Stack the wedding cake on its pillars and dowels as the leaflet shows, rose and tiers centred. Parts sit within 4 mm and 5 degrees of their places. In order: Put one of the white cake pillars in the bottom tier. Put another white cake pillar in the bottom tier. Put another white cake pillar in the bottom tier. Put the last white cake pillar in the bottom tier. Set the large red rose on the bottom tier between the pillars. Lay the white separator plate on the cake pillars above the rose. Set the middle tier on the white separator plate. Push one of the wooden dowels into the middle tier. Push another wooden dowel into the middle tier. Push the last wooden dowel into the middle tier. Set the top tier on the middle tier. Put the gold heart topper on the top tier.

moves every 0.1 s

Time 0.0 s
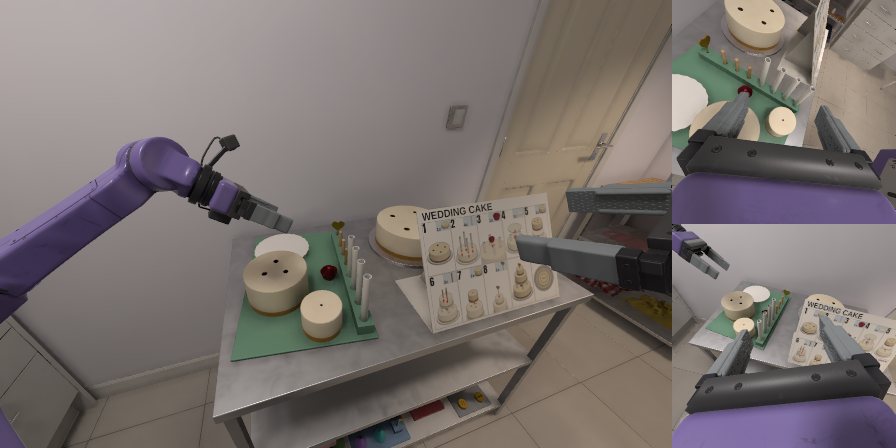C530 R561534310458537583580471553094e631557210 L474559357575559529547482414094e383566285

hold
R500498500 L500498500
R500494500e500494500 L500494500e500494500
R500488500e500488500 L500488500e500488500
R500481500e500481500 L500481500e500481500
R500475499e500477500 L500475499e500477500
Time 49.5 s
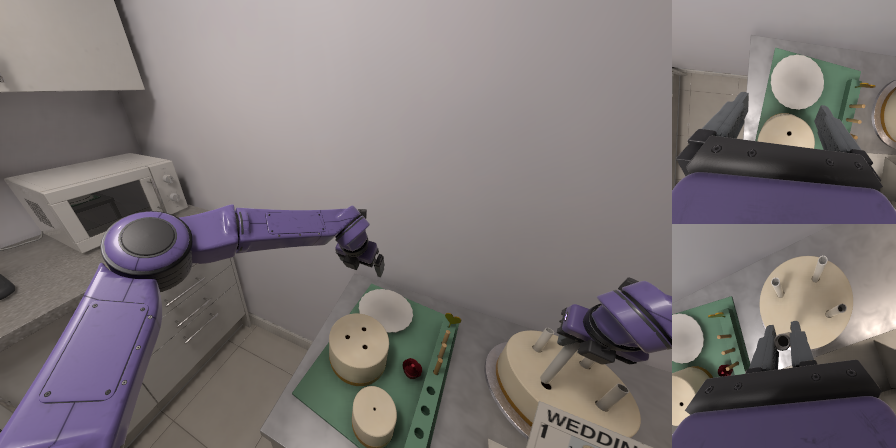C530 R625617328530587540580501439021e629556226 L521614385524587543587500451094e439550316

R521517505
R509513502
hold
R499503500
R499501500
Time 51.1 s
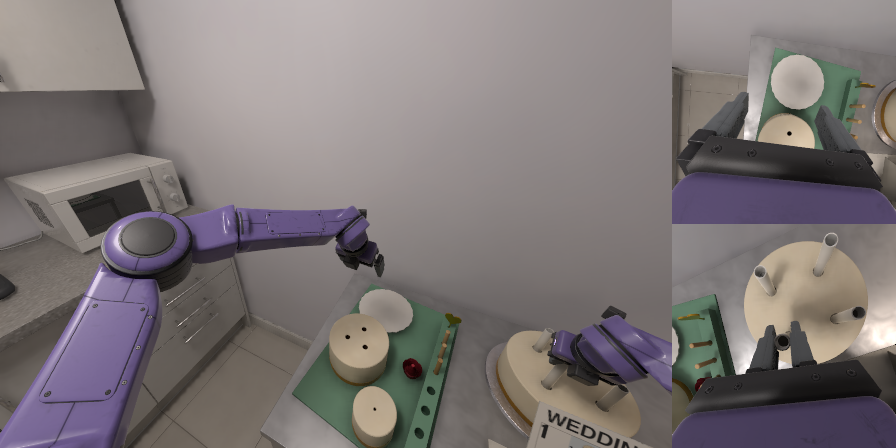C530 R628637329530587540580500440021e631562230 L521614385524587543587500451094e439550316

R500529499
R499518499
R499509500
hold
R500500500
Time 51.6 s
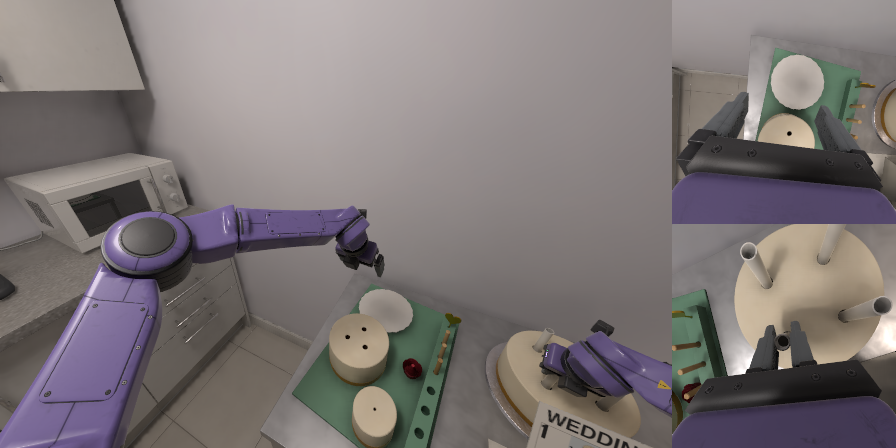C530 R628645329530586540580500440021e631565232 L521614385524587543587500451094e439550316

hold
R500500500500500500519
hold
hold
hold
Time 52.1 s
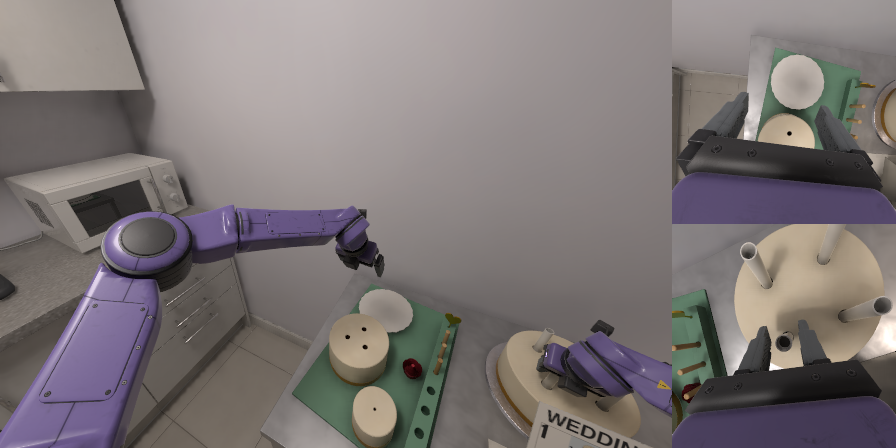C530 R628645329530586540580500440040e631565232 L521614385524587543587500451094e439550316

R500497500
R500485500
R499472500
R495460499500502501500
R488457500500504502500
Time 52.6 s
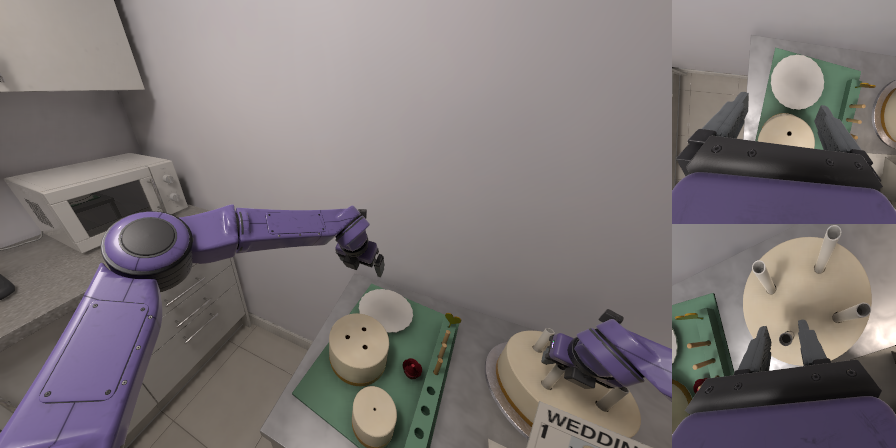C530 R627635329530587540580501439040e631562229 L521614385524587543587500451094e439550316

R474464501499510503500
R460476502497515505500
R450491505497519506500
R447504509496520507500
R448514512497521507500
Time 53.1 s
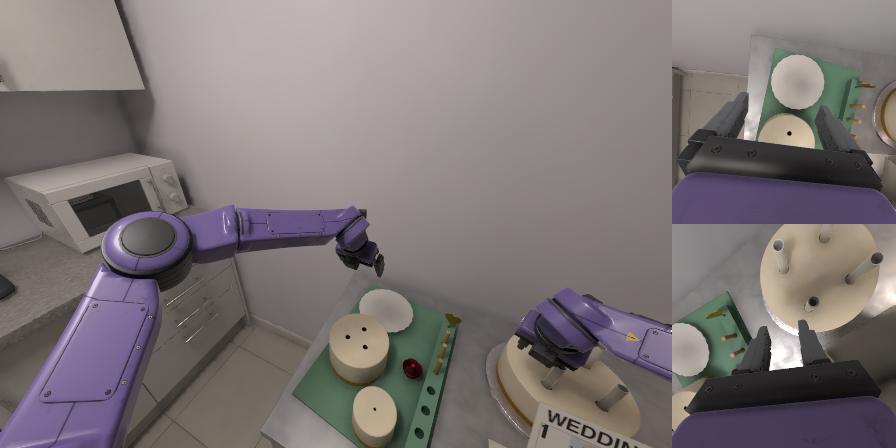C530 R609628331531590529562504422040e626555239 L521614385524587543587500451094e439550316

R448520514497521507500
R448523515497521507500
R448525515497520507500
R448525515497520507500
R449526515498520507500
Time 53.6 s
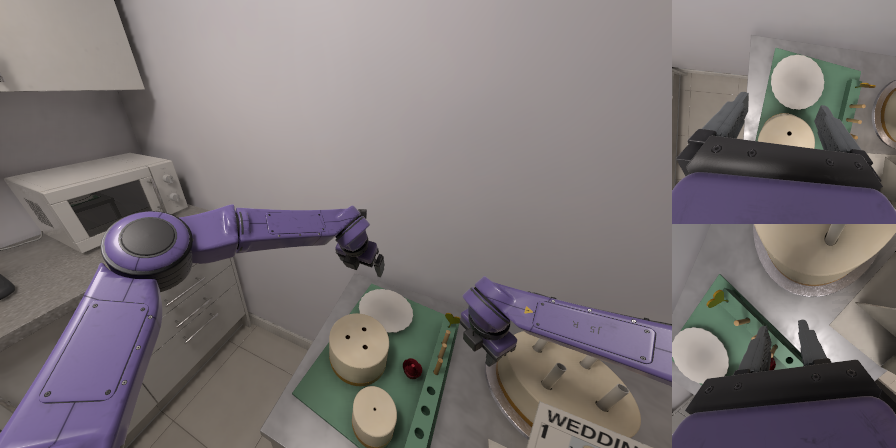C530 R587639337529594515534504406040e613557260 L521614385524587543587500451094e439550316

R449527515498521507500
R450529514497521507500
R452532514497520507500
R454534513497520507500
R457536513498520507500
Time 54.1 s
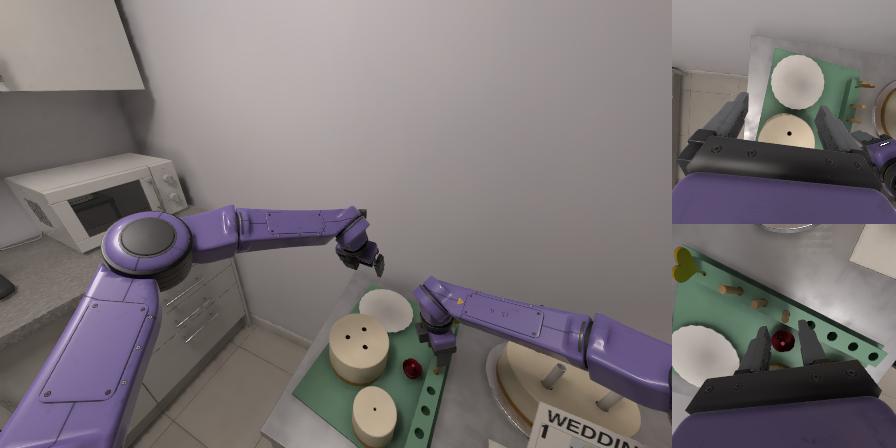C530 R565652343522597502502501400040e598567275 L521614385524587543587500451094e439550316

R462535511499518507500
R473533508499513505500
R485528505
R494519502
R499509501
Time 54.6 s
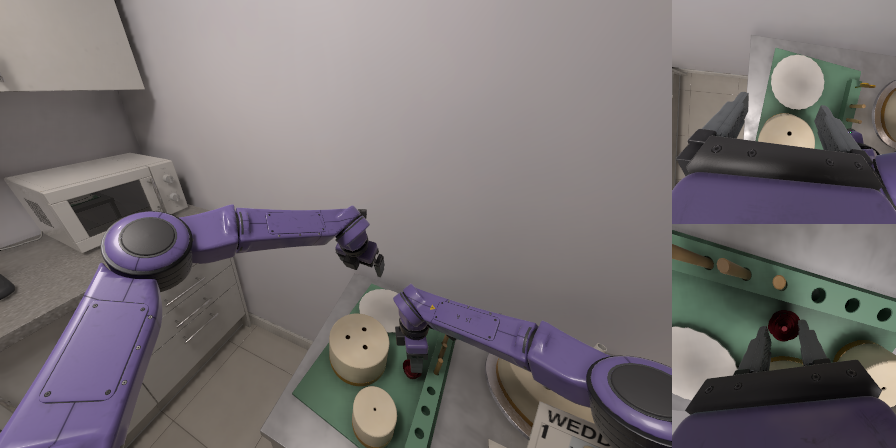C530 R556665345517599497488499401040e589579281 L521614385524587543587500451094e439550316

hold
hold
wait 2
R500500500500500500530
hold
hold
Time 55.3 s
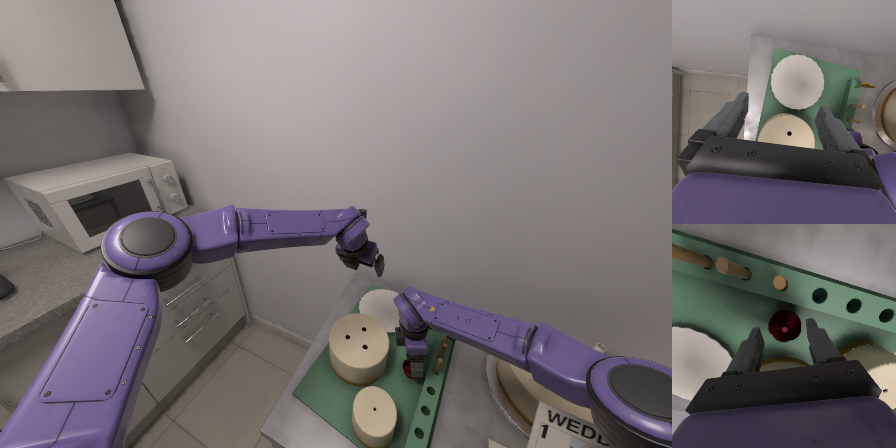C530 R556665346517599498488500401070e589579282 L521614385524587543587500451094e439550316

hold
R500505500
R501516500
R501525500501500500500
R501529500
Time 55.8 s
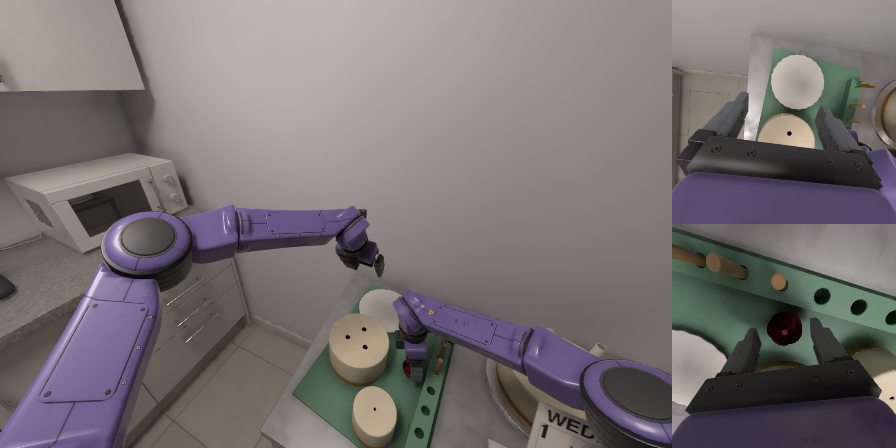C530 R556669346517599498488500401070e588582282 L521614385524587543587500451094e439550316

R501523500
hold
hold
hold
R500500500
hold
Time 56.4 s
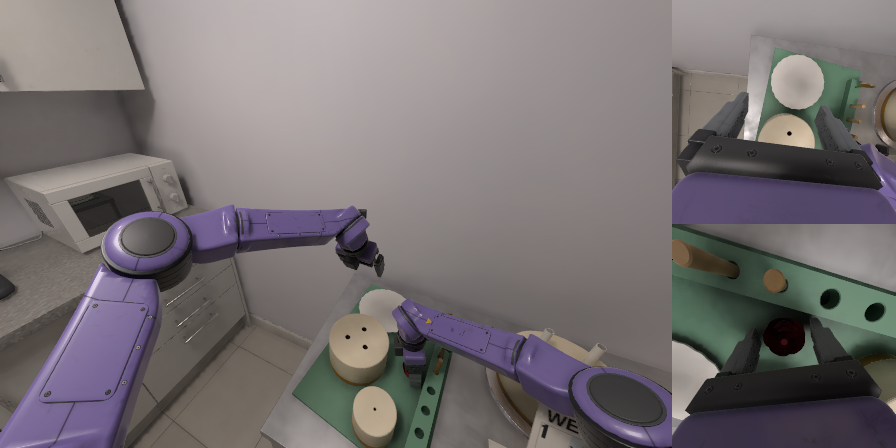C530 R556675346517599498488500401070e587585282 L521614385524587543587500451094e439550316

R500500500500500500497
hold
R500500500500500500497
R500500500
R500500500500500500497
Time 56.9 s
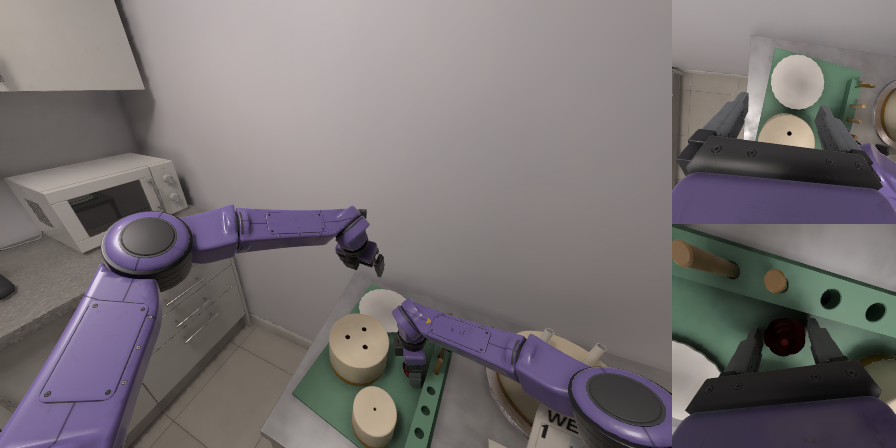C530 R556675346517599498488500401064e587585282 L521614385524587543587500451094e439550316

hold
R500500500500500500497
hold
R500500500500500500497
hold
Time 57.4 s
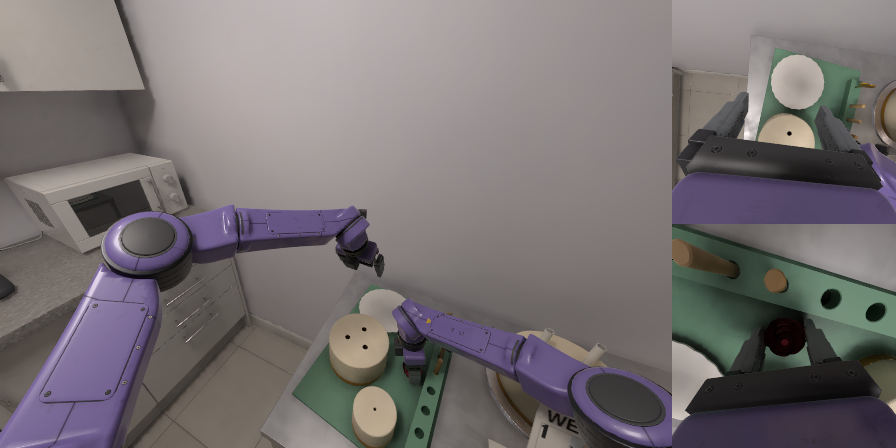C530 R556675346517599498488500401055e587585282 L521614385524587543587500451094e439550316

R500500499500500500497
hold
R500499500500500500497
hold
R500499500500500500497
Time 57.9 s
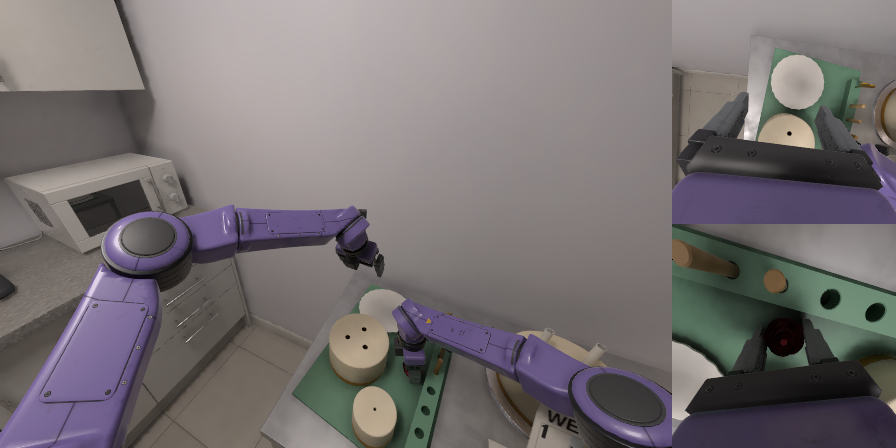C530 R556675346517599498488500401050e587585282 L521614385524587543587500451094e439550316

hold
R500500500500500500497
hold
R500500500500500500497
hold
R500492500500500500497
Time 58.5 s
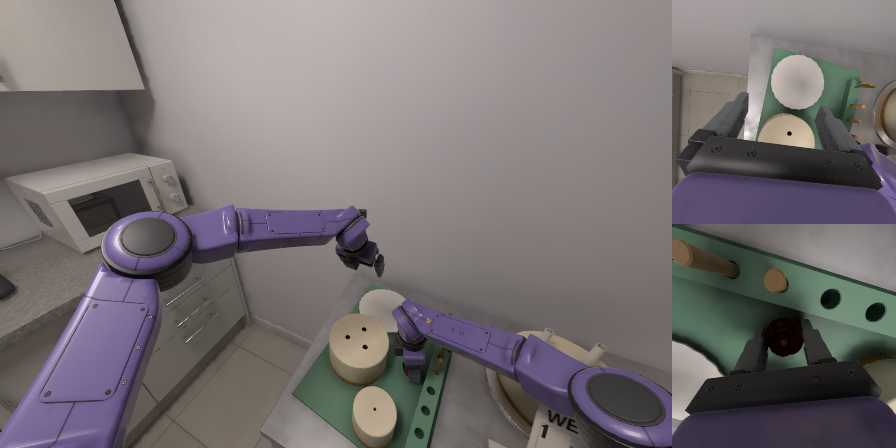C530 R556675346517599498488500401048e587585282 L521614385524587543587500451094e439550316

R500479500
R503463502500497500500
R508451507500493500497
R517445510500487500500
R527445509500482500500
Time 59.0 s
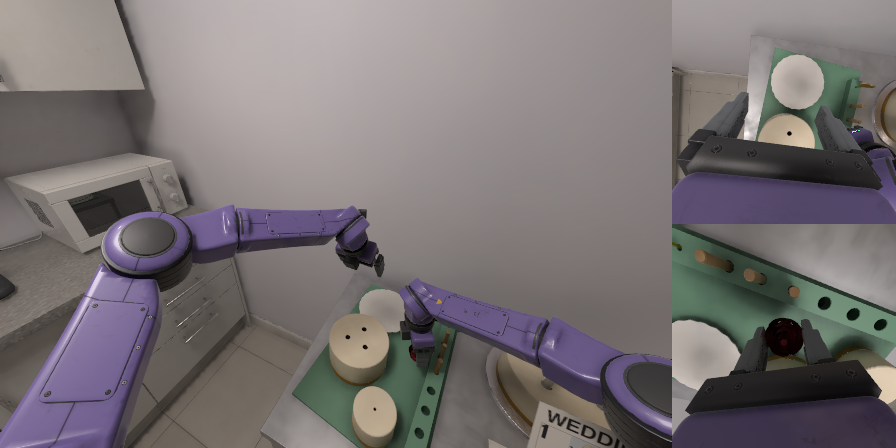C530 R560657348517599500498501400047e590576281 L521614385525587543587500451094e439550316

R539451504500479500500
R549459496499479500500
R556466489499479500500
R559470486499479500500
R559471485500479500500
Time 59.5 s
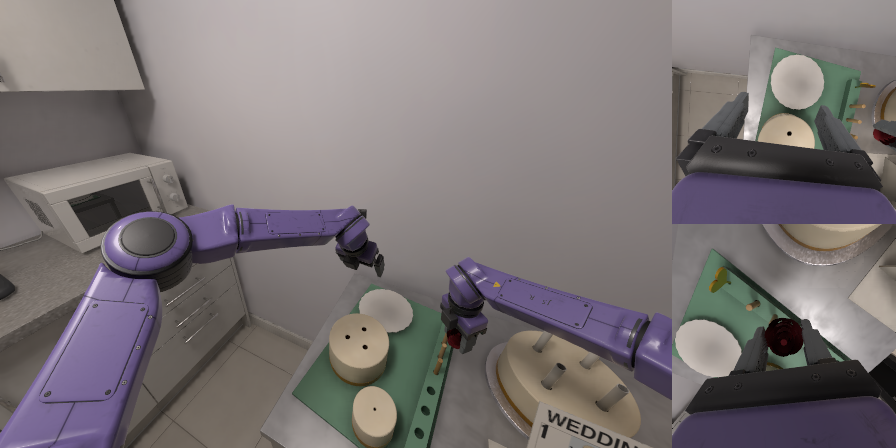C530 R582640346516599506530501405047e605565270 L521614385524587543587500451094e439550316

R559472485500480499500
R559472485500480499500
R559472485499480499500
R560475484499479500500
R561478485499479500500
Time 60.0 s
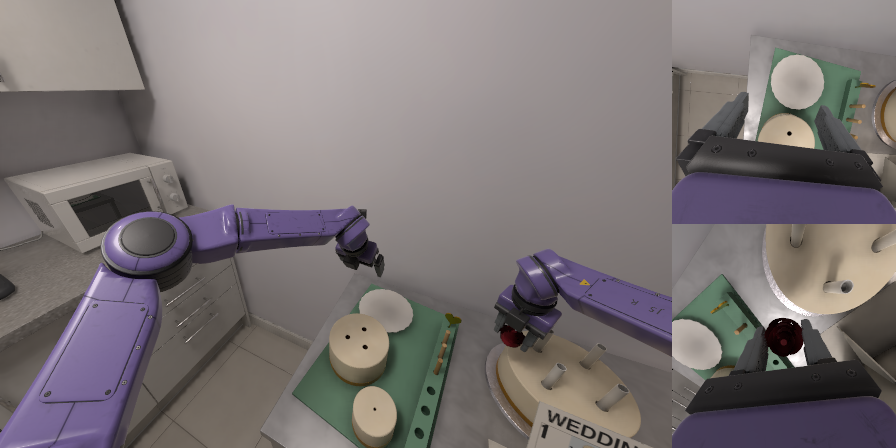C530 R608628339514599510558500419047e618559255 L521614385525587543587500451094e439550316

R562485486500479500500
R563493487500479499500
R563501488500479499500
R563506489500480499500
R554513491500483500500
